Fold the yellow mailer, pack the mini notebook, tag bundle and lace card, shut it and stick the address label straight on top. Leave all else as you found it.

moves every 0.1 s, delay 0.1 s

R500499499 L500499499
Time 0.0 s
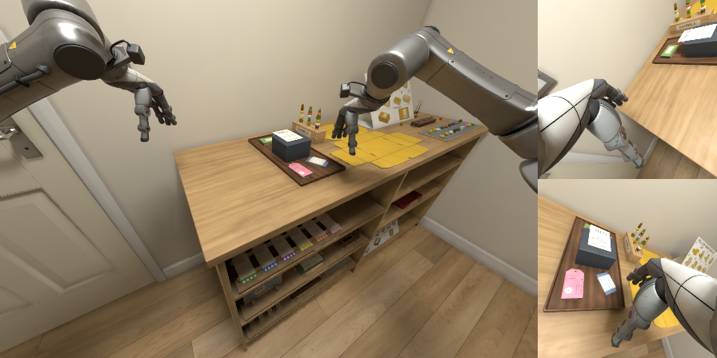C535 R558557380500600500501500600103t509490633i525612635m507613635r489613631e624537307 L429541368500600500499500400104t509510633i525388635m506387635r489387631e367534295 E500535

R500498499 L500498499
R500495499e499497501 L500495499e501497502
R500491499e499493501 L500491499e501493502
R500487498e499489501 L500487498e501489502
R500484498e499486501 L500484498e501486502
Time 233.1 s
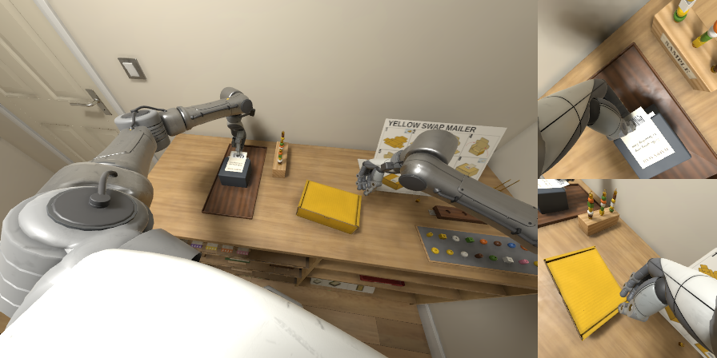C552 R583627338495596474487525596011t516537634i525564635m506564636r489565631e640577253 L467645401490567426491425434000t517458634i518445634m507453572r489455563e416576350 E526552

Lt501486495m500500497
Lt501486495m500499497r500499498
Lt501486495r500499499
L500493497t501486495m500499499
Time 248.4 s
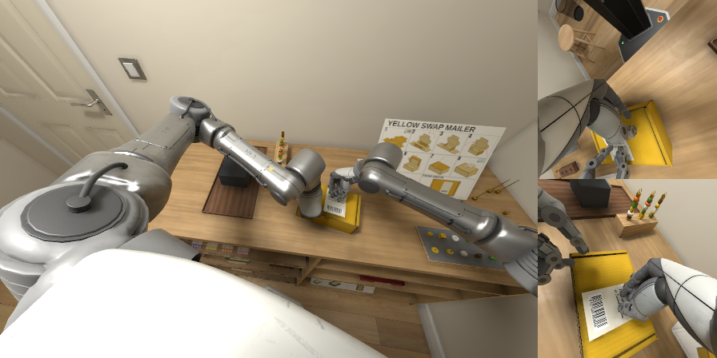C552 R566644342504595470460529587010t516537634i525564636m507564635r489565631e629587266 L535638335530577556489445583007t516466634i517433635m507453580r489457571e441572359 E526552

L494502517484493492500
L497505514484493492500
Ri500505501 L500508512484493493500
L502511510485493493500
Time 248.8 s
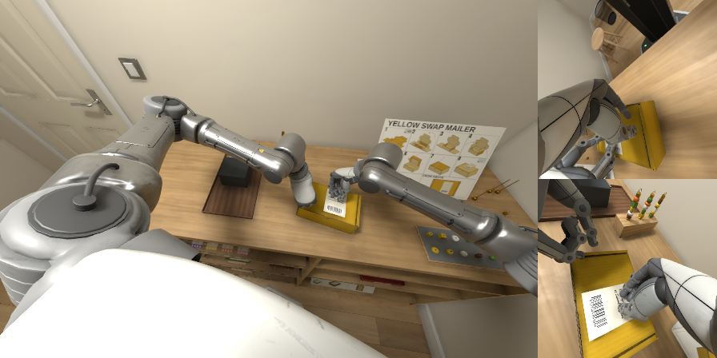C552 R566644342504595470460529587010t516537634i525564636m507564635r489565631e629587266 L534640340533585540475467591007t516466634i517433635m507453580r489457571e430571357 E526552

L503515508490495495500
R500505496 L502517505495498498500
R496505485 L501512502
R492505473499499500500e506503489
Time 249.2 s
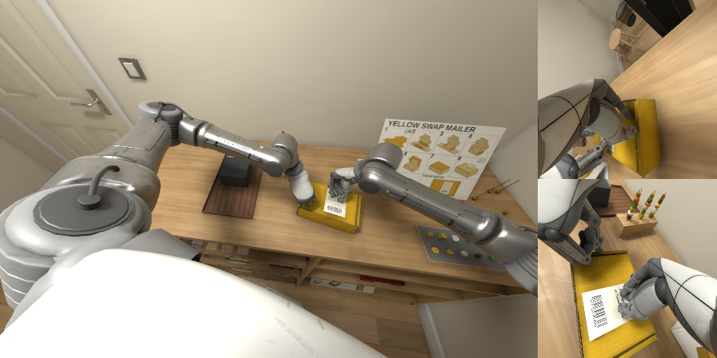C552 R565644341504596471460528587012t516537634i525566636m507566636r489565631e629587265 L535645342536588532470479593006t516466634i517435635m507453580r489457571e428574356 E526552

R489506467i501502500
R489507466 Li500497501
R489507465i501500499m500508503 Li499496501
R488506468i500497499m500507503 Li499496502
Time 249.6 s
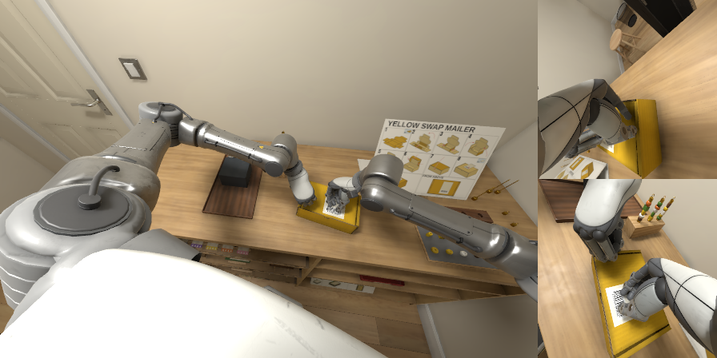C552 R561644330505596472460528587014t516537634i526568636m507568636r489565631e632588261 L535645342537587532470479593006t516466634i517435635m507453580r489457571e428574356 E526552

R483505483m500506503 Li499495502
R480505499i499497500
R489503514m501506503 Li499494501
R501502523 Li499493502
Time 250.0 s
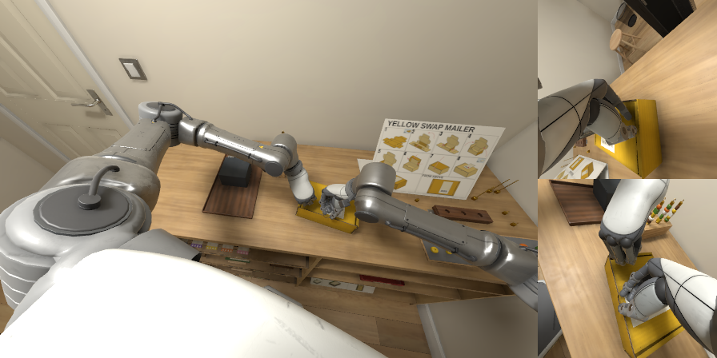C552 R554645326505595470460529587010t516537634i525564635m506563635r489565631e630591260 L535645343536587532470479593005t516466634i517436635m507453580r489457571e428574356 E526552

R509501526 Li499493502
R512501526i500501500m501510504 Li499493502
R512501527m501511504 Li499492501
R512501528
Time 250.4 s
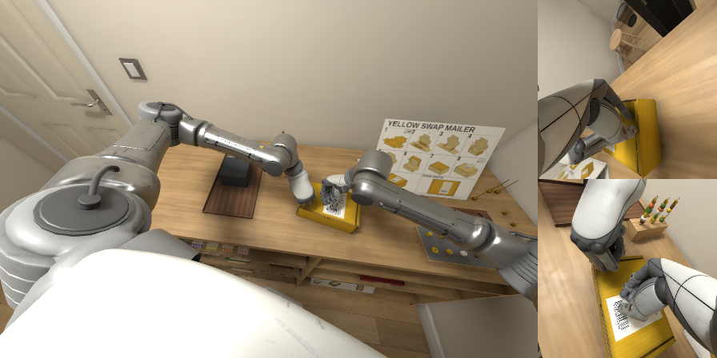C552 R558645337504595470459530586009t516537634i525563635m507562635r489565631e628589266 L535645343537587532469479593006t516466634i517435635m507453580r489457571e428574356 E526552

R512501527 Li499491502
R513501524
R518501511m500512505
R524502498 Li499491502
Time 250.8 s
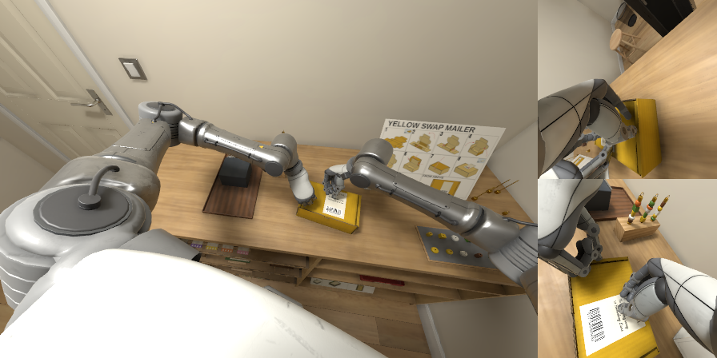C552 R563644347504595470459529586010t516537634i525564635m507564635r489565631e626586270 L535645343537587532469479593006t516466634i517434635m507453580r489457571e428574356 E526552

R528503490m500511504
R527504487500500500500 Li499491502
R515504481e513498483
R501505475e510501485
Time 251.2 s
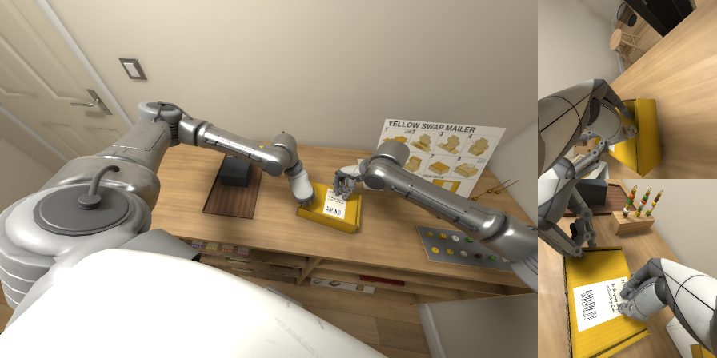C552 R572644343504596471459528587013t516537634i525564635m507568636r489565631e632585264 L535645343537587532469479593006t516466634i517434635m507453580r489457571e428574356 E526552

R493506471m500506503 Li499490502
R490506469m500505503
R490505469m500505503
R490505470m500505503 Li499489502
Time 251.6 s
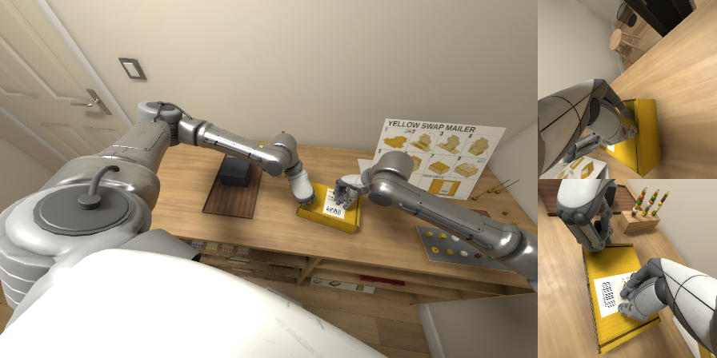C552 R569644333505596472459528587012t516537634i525564635m506567636r489565631e634586259 L535645343537587532469479593006t516466634i517434635m507453580r489457571e428574356 E526552

R490505470m500504503
R491504472
R495504481m501505503
R498503491m501505503
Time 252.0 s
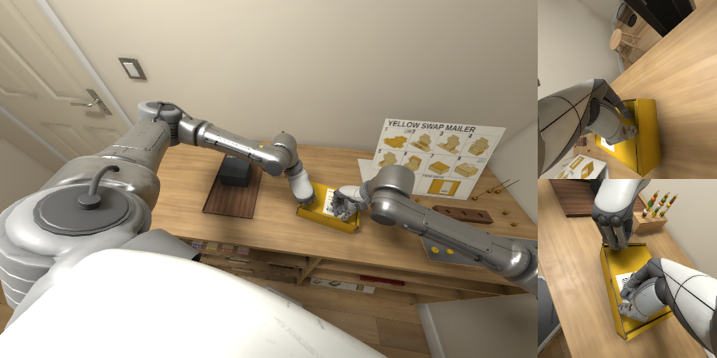C552 R564645322505596471459528587011t516537634i525564635m506565636r489565631e636589253 L535645343537587532469479593006t516466634i517434635m507453580r489457571e428574356 E526552

Li498488502
hold
R501502498m501505502 L500505500
R501496498 L500499499
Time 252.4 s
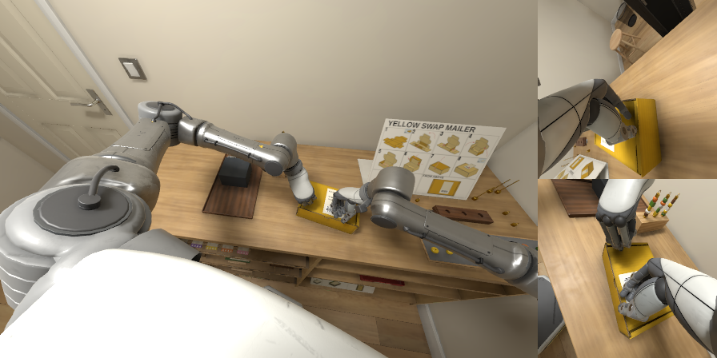C552 R564645321505596471459529587011t516537634i525564635m506564636r489565631e636589252 L535645343536587532469479593007t516466634i517433635m507453580r489457571e428574356 E526552

R501489498 L501492499
R500481498 L501484498
R501476497t500498500i500502500m499498498r500502500 L499476498500499500500t499503501i500501500
R510471493501501500500t499495500i500505500m499500498r500505500 L492470497498496501500t499506500i501503498
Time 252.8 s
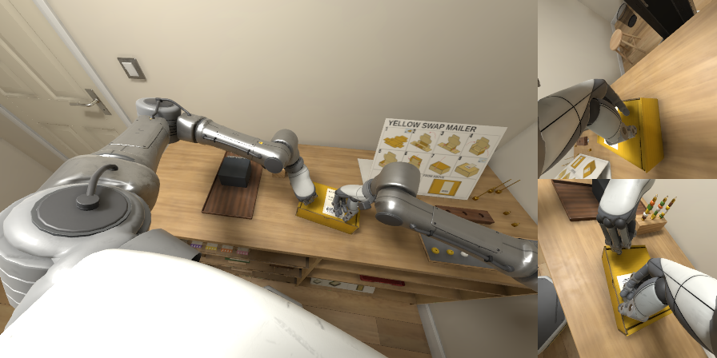C552 R564638320504595470459529587014t516537634i525564635m507569637r489565631e637585252 L535639342536588532469479593012t516466634i515423637m507453580r489457571e427570356 E526552

R520468488503502500500t499492500i500508500m500504498r500508500 L484468496496493502500t498509500i501500498
R532473483505503500500t498490499i500510500m500509499r500510500 L477473495493489504500t498510500i500495499
R540481479506503501500t498489500i500511501m500510500r500511500 L472480494491486505500t498510500i500492500
R545485477506504501500t498489500i500511500m500511500r500511500 L469483494490485505500i500494500
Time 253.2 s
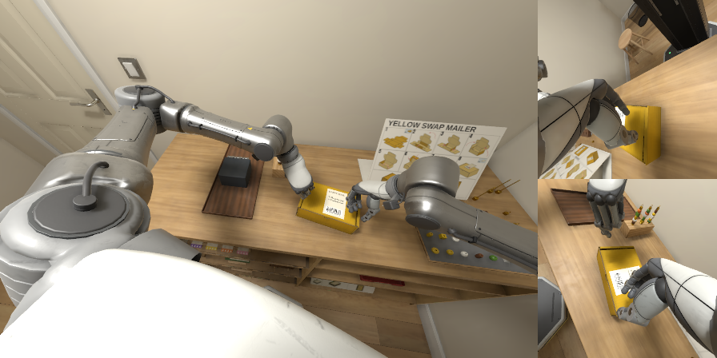C552 R577627314503597477462523590034t514526634i525576635m507576635r489576631e646576239 L525628341527592529456485589025t514478634i516420635m507453580r489457571e418562355 E526552

R544485477506504500500t499493500m500507500 L468485495490485505500
R542486479506504500500 L468485495490485505500
R537488481505503500500e509473456 L470486495491486505500
R522493488503502500500 L481491497494491503500
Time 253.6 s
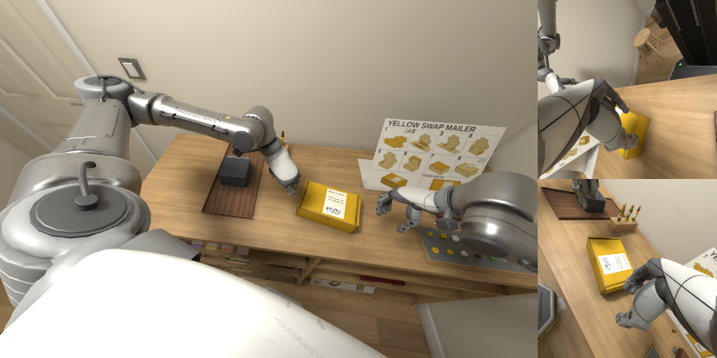C552 R592622307501599485467515593047t513519634i525583635m507583635r489584631e651569221 L513622339516596521440493580030t513481634i516417635m507453580r489457571e408556351 E526552

L492497499
hold
hold
hold
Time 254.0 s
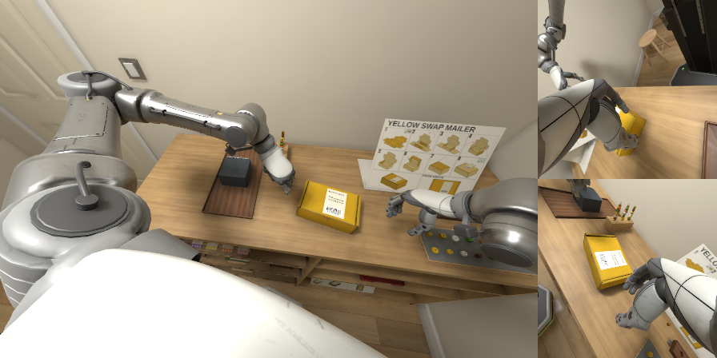C552 R596621305501599486468513594048t513519634i525583635m507583635r489584631e652564214 L510621339513597518436494577030t513481634i516417635m507453580r489457571e404553349 E526552

hold
R499499497
L500500498
hold
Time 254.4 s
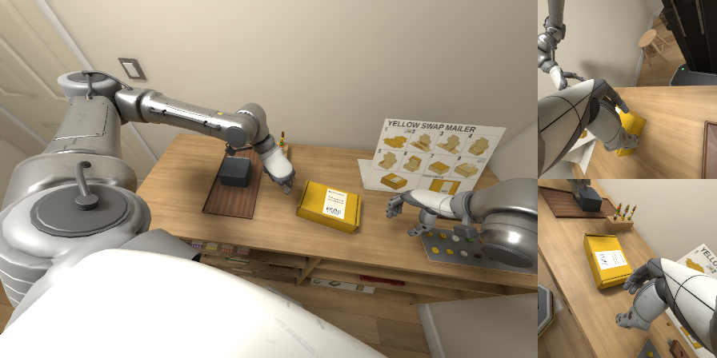C552 R596621305501599486468513594048t513519634i525583635m507583635r489584631e652564214 L510621338513597518436494577030t513481634i516417635m507453580r489457571e404553349 E526552

hold
L499499499
hold
hold
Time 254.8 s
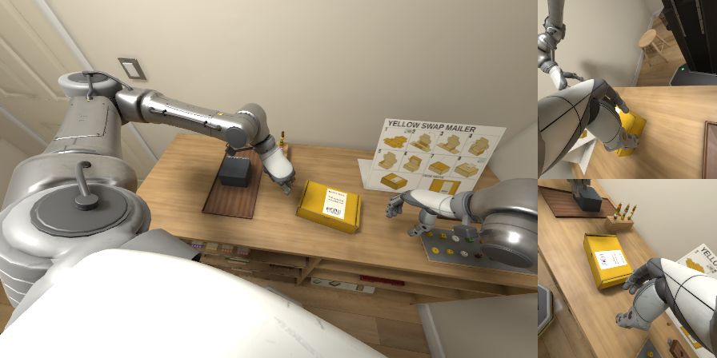C552 R596621305501599486468514594048t513519634i525583635m507583635r489584631e652564214 L510621338513597518436494577030t513481634i516417635m507453580r489457571e404553349 E526552

hold
hold
hold
hold
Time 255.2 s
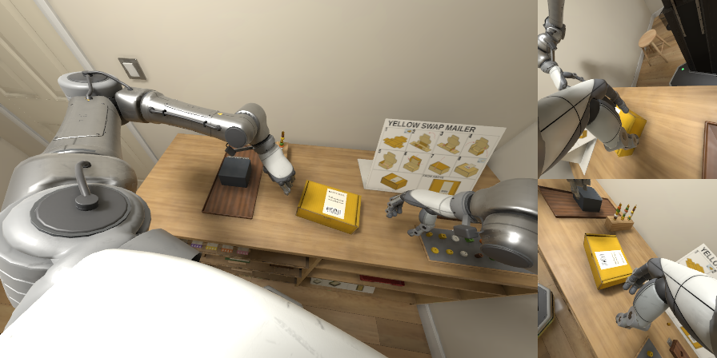C552 R596621305501599486468514594048t513519634i525583635m507583635r489584631e652564214 L510621338513597518436494577030t513481634i516417635m507453580r489457571e404553349 E526552

hold
hold
hold
hold
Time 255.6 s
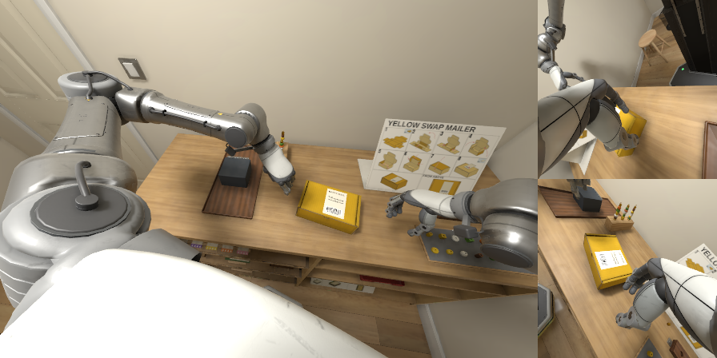C552 R596621305501599486468514594048t513519634i525583635m507583635r489584631e652564214 L510621338513597518436494577030t513481634i516417635m507453580r489457571e404553349 E526552

done
